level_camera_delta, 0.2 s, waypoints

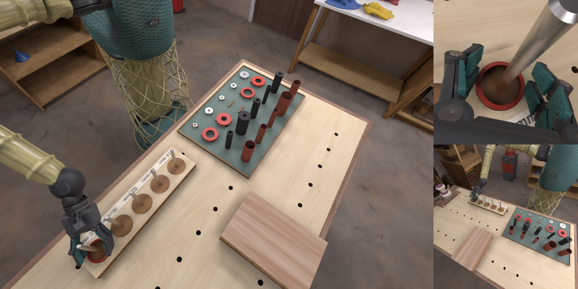R -342 740 49, 23 68 -70, -95 0 -31, 70. Base. Camera 1697, 3 86 51, 100 -4 0

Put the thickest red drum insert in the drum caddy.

R500500500501499500507 B500500499
